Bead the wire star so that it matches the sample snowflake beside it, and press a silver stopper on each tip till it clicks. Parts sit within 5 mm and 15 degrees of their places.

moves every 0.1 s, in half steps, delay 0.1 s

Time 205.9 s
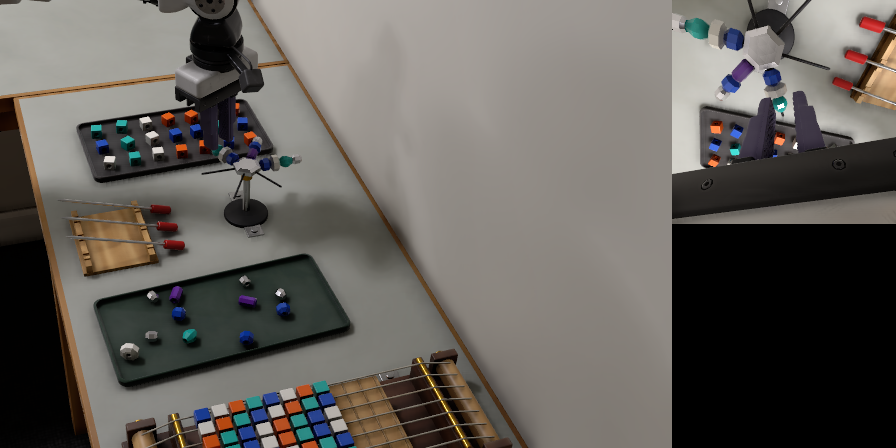C539 R472706540501600499434500424019e381651544

R527500406500518500500
R529502404500518500500
R529508404500520500500
R527518406500520500500
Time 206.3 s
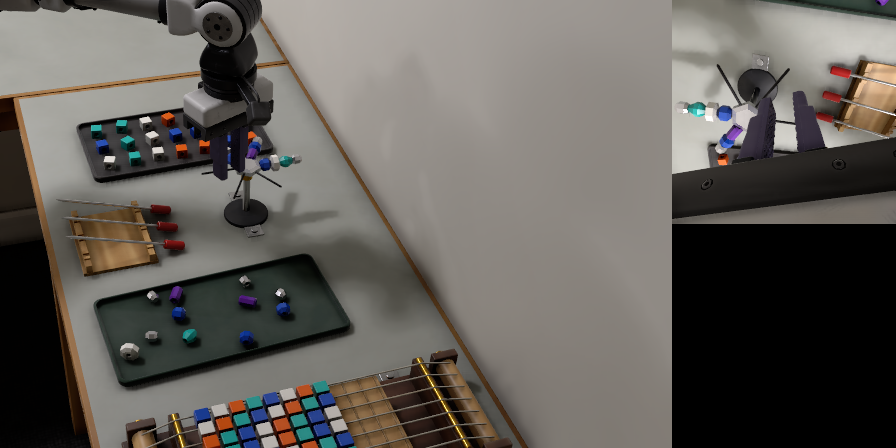C539 R478706520500600500426500433019e390650542

R521540421500518500500
R517562441500518500500
R513570457498516500500
R509564468498512500500
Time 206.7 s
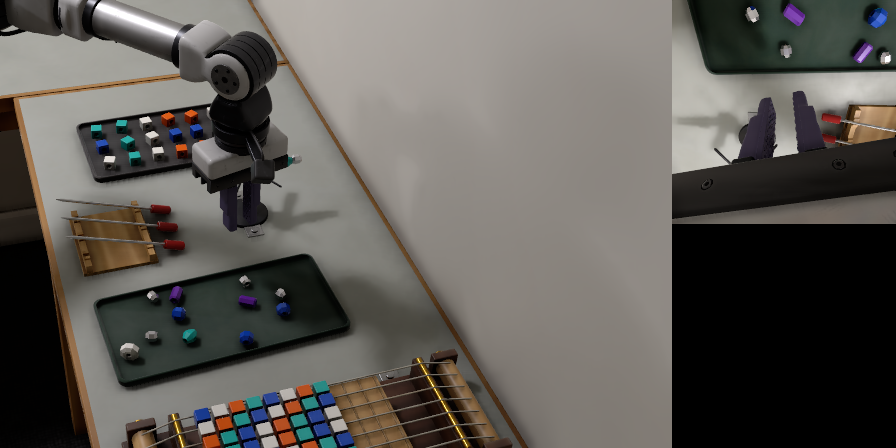C539 R482714503500600500417500444019e400653539

R505544481500506500500e511530494
R504526489500504500500
R503512495
hold
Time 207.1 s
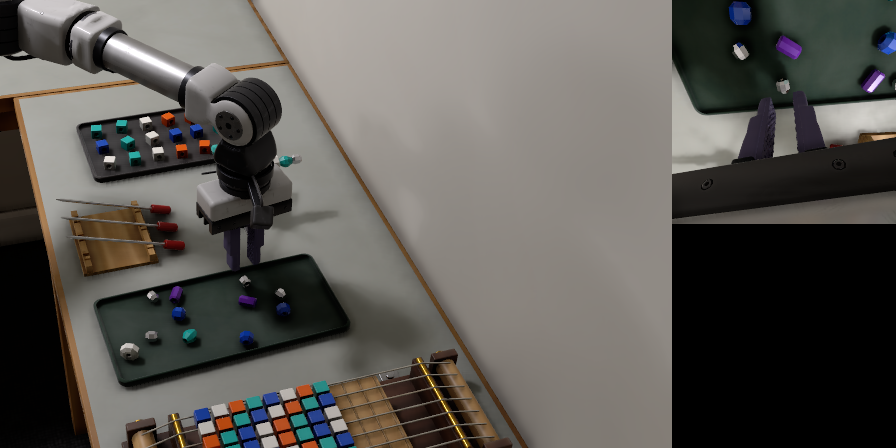C539 R484724498499600500414499450019e403659538

hold
R498500500
hold
R500500500
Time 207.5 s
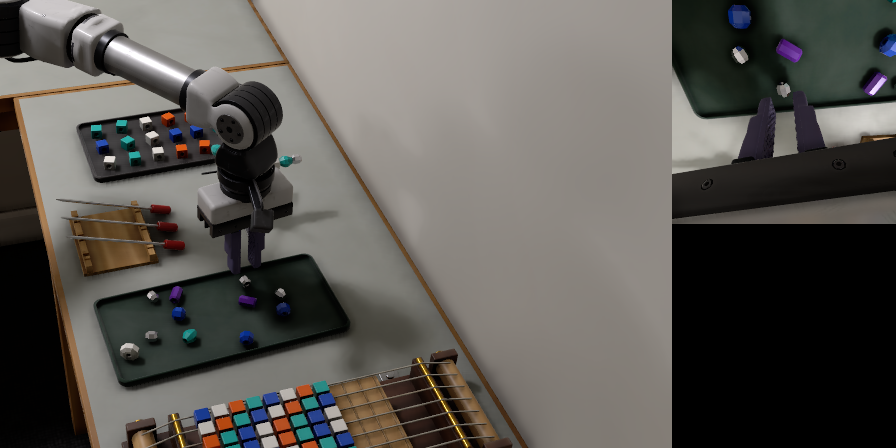C539 R484725498499600500413499450019e403660538

hold
hold
hold
hold
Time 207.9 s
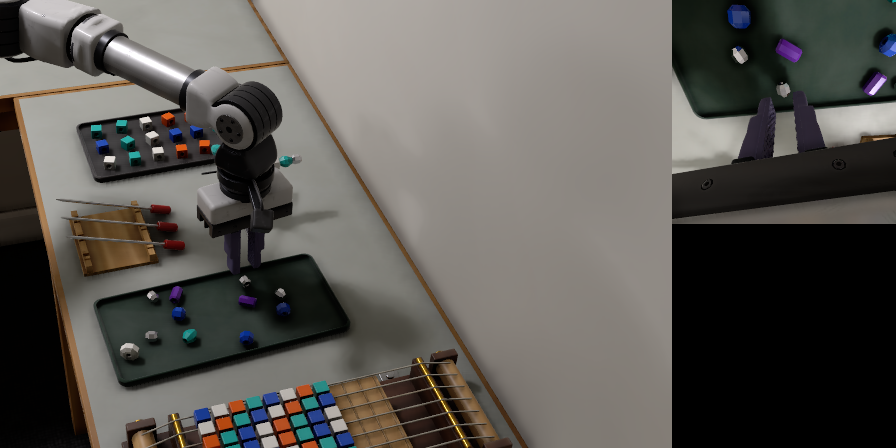C539 R484725498499600500413499450019e403660538

hold
hold
hold
hold
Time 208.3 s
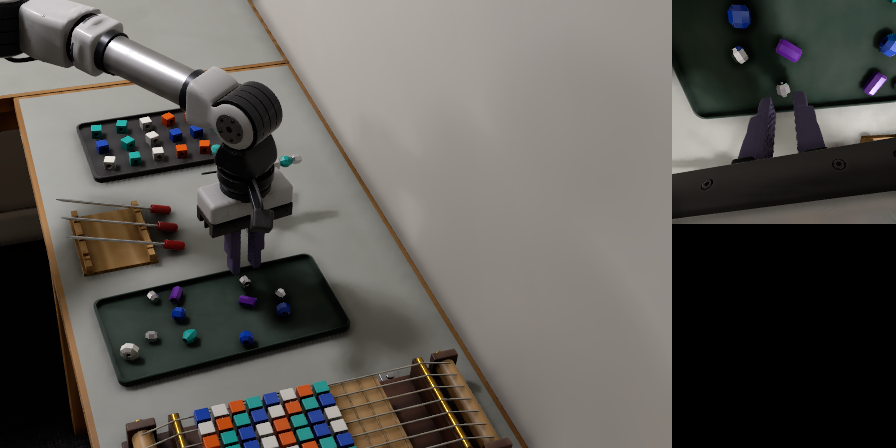C539 R484725498499600500413499450019e403660538

hold
hold
hold
hold
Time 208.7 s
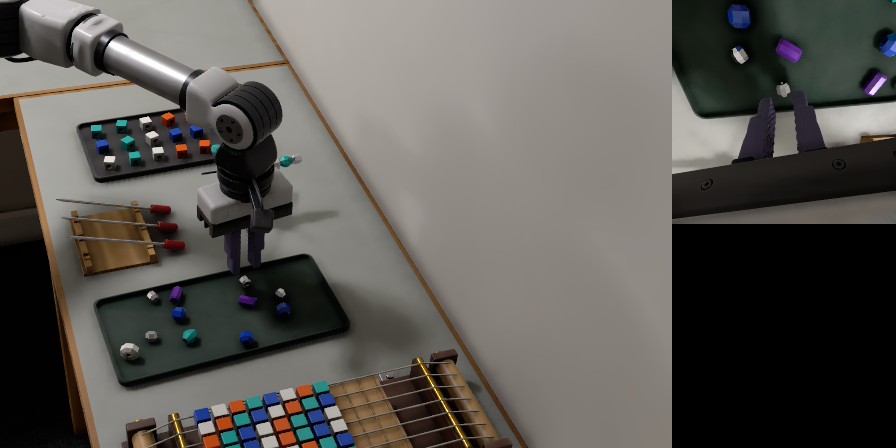C539 R484725498499600500413499450019e403660538

hold
hold
R500504498500498498500
R502508498
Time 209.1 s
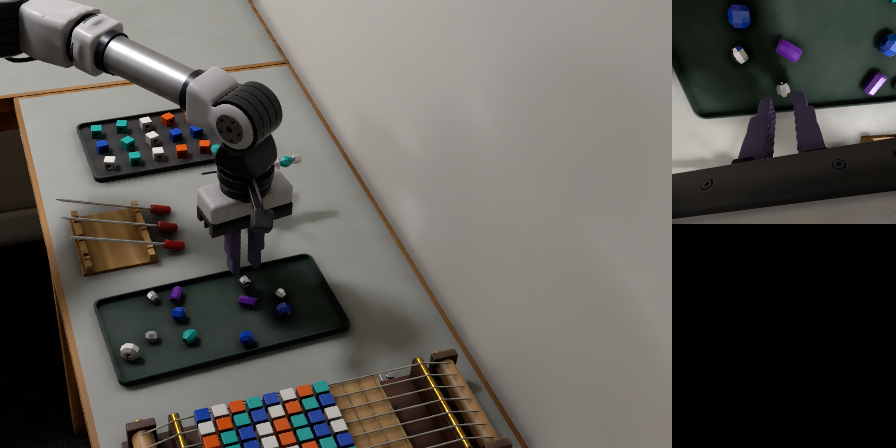C539 R484725498499600500413499450019e403660538

R500516498
R500522500502500500500
R500522500
R500520500
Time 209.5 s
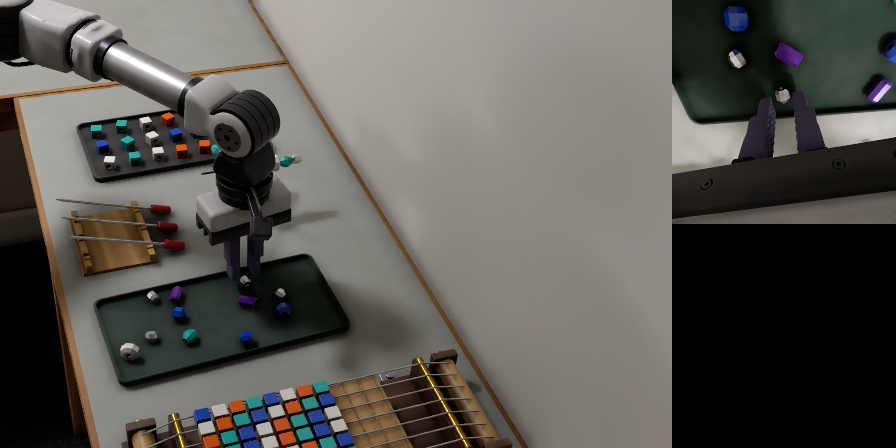C539 R484728497500600500414500449019e403661537

R500514500
R500508500
hold
hold
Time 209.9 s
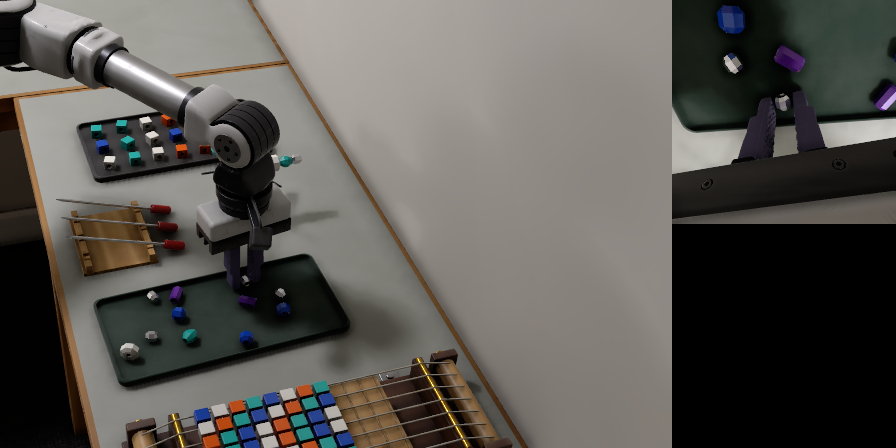C539 R484731497500600500414500449019e403663537

R500500500500500500481
hold
hold
hold
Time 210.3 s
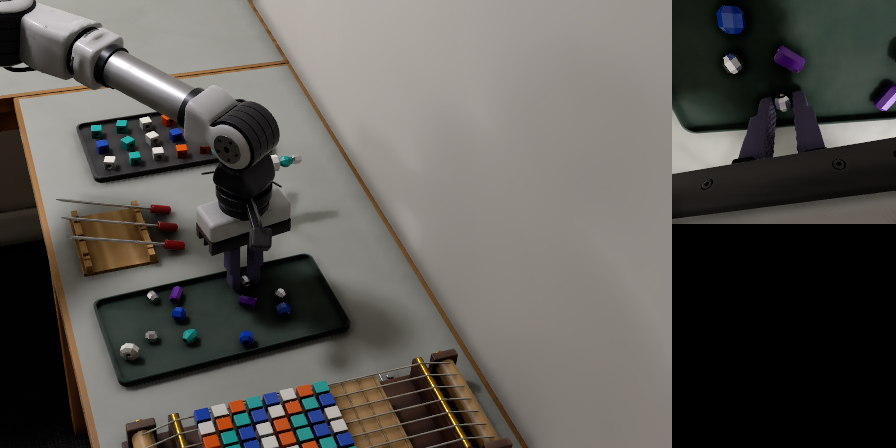C539 R484731497500600500414500449013e403663537

hold
hold
hold
hold
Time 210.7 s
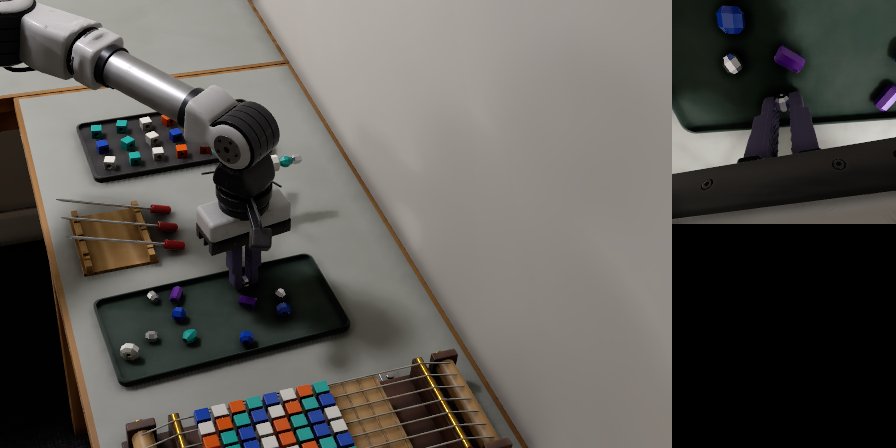C539 R484731497500600500414500449012e403663537

R500486500
R500466500
R497438509498498502500
R493418517498494502500
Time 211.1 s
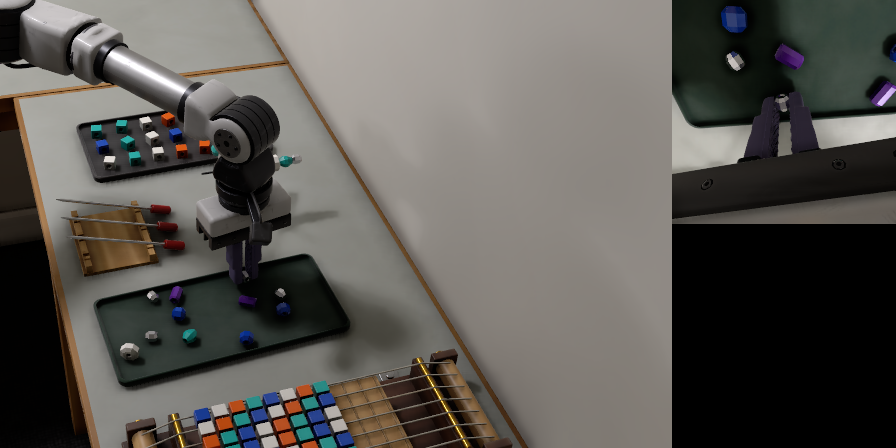C539 R483726498500600500414500449012e403659538

R486414537500490500500
R477422557500486500500
R472442576500484500500
R468466588500482500500
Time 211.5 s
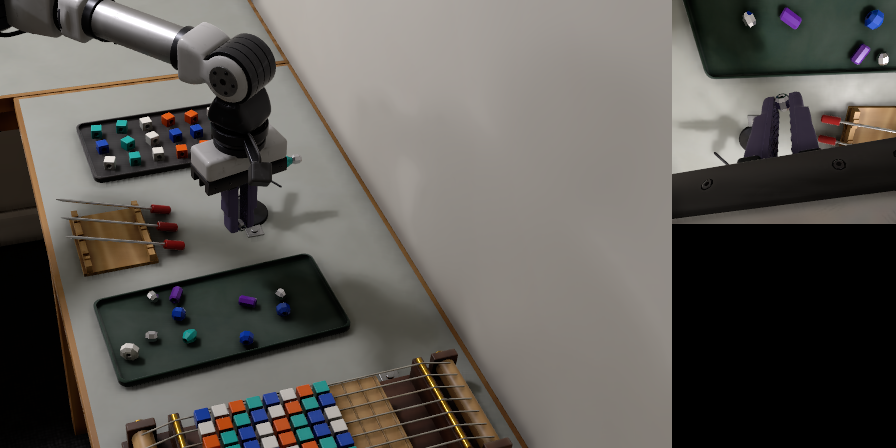C539 R481710505500600500418500443012e397652540

R465486595500482500500e443498513
R463496597500482500500e445506513
R461500598500482500500
R461500598500482500500
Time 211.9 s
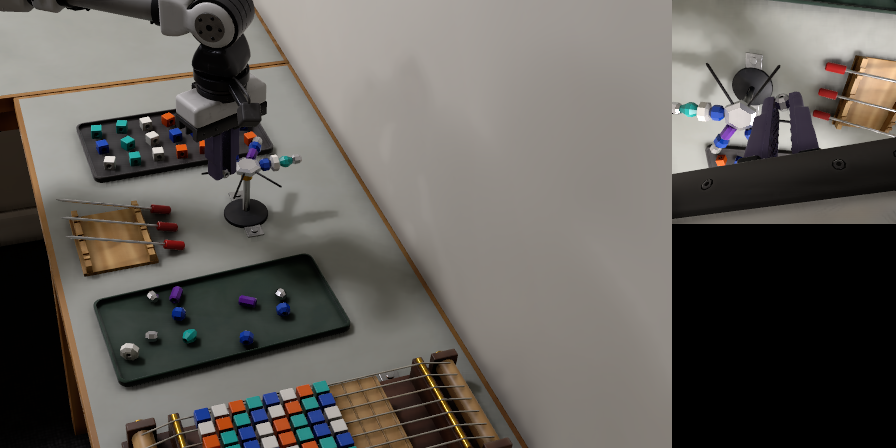C539 R474706525500600499426500433012e385650543

R464504591500486502500
R470502578502488502500
R481516554502492500500
R489530532
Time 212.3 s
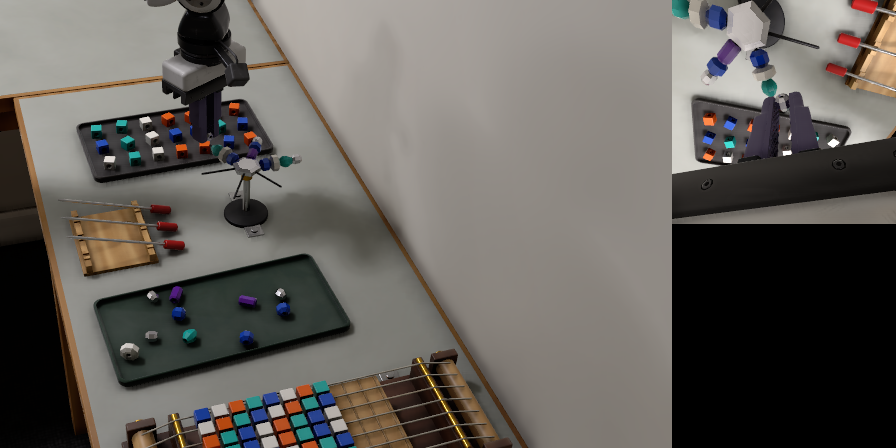C539 R466706545500600499434499425012e376650545

R496534513
R498528502
R500514500
R500504500
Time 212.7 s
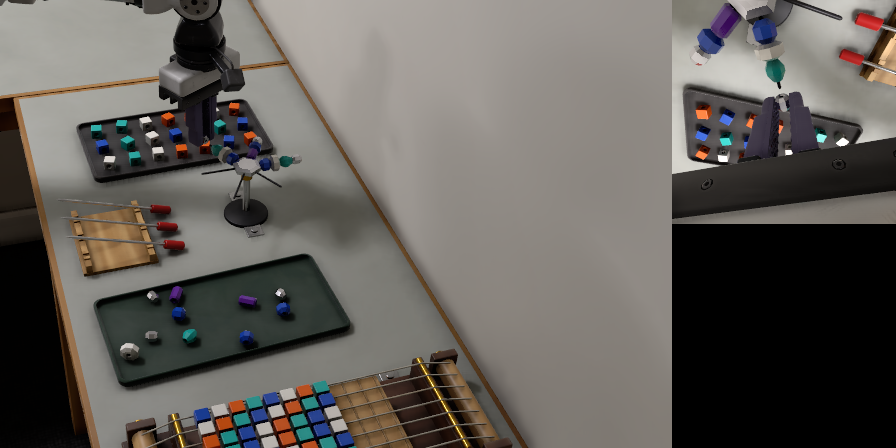C539 R465713549500600500435500424012e375653545

hold
hold
hold
hold
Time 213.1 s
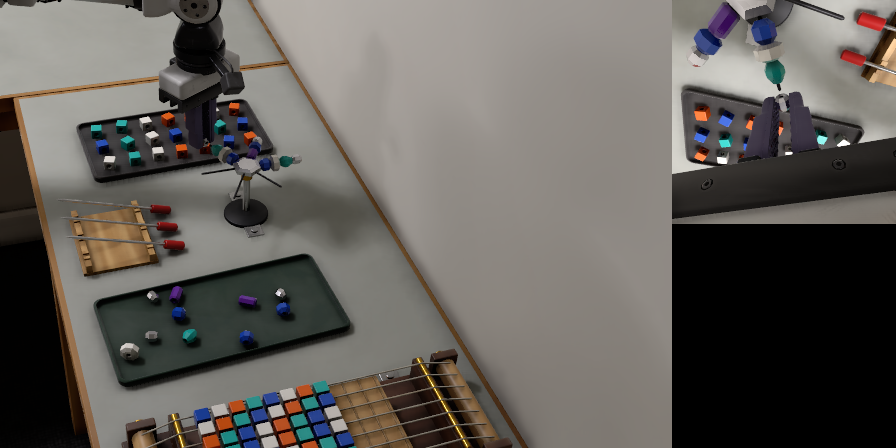C539 R465713549500600500435500424012e375653545

hold
hold
hold
hold
